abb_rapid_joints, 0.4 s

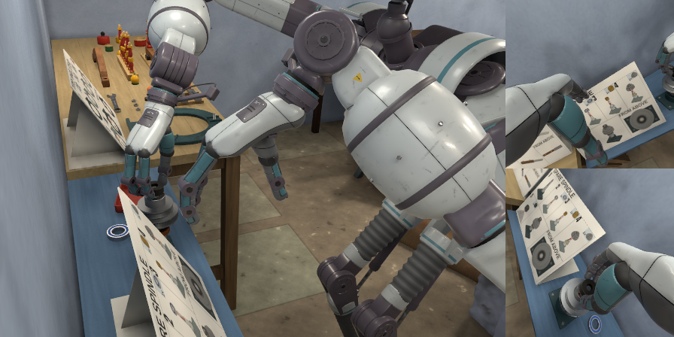R joints 145 38 -118 116 -104 42 -132, 695 -11 198, -1 -1 -100, 78 62 -1, 34, tips 21 30 153, 34 85 154, 9 84 154. L joints 90 61 -31 128 66 -102 48, 628 298 334, 0 0 -100, -100 0 0, 119, tips 22 14 152, 30 -130 154, 6 -130 154. Torso joints 401. Base. Camera 841 833 703, -36 -80 -48, -92 39 4
T_ROB_R: MoveAbsJ [145.3,38.1,-118.4,115.5,-104.3,42.4,-132.4], vmax, fine, tool0;
T_ROB_R: g_MoveTo 34.3;
T_ROB_R: Set_thumb [21.5,29.7,153.0];
T_ROB_R: Set_index [33.6,84.6,154.3];
T_ROB_R: Set_middle [9.0,84.2,154.0];
T_ROB_L: MoveAbsJ [90.0,61.1,-31.0,127.6,65.7,-102.1,48.2], vmax, fine, tool0;
T_ROB_L: g_MoveTo 119.0;
T_ROB_L: Set_thumb [21.5,13.6,151.9];
T_ROB_L: Set_index [29.9,-129.6,153.6];
T_ROB_L: Set_middle [5.8,-130.1,154.5];
Set_torso [401.3];
Set_base [0.0,0.0,0.0];

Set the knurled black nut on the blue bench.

T_ROB_R: MoveAbsJ [145.2,38.0,-118.4,115.5,-104.3,42.4,-132.4], vmax, fine, tool0;
T_ROB_R: g_MoveTo 14.1;
T_ROB_R: Set_thumb [25.5,67.3,140.3];
T_ROB_R: Set_index [31.8,65.0,148.8];
T_ROB_R: Set_middle [8.0,67.0,147.7];
T_ROB_L: MoveAbsJ [89.9,61.2,-31.0,127.6,65.7,-102.1,48.2], vmax, fine, tool0;
